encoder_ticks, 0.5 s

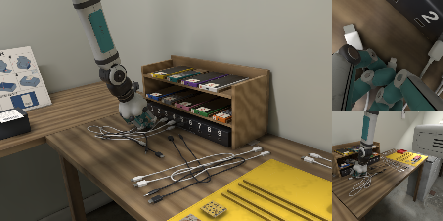R joints -23 67 97 14 -11 106, 619 230 1, 43 14 -89, -7 -98 -18, 17, tips 0 -17 133, -21 7 92, 11 16 136, 13 1 117, 10 -12 115. Torso joints 838. Base. Camera 159 -779 459, 45 82 -34, 86 -50 -7
1782,2811,3152,2204,1919,3250,17,0,-17,133,-21,7,92,11,16,136,13,1,117,10,-12,115,838,0,0,2048

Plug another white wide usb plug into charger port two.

1779,2731,3224,2219,1926,3237,48,0,-37,138,-20,7,93,23,31,147,11,-14,99,16,3,100,838,0,0,2048
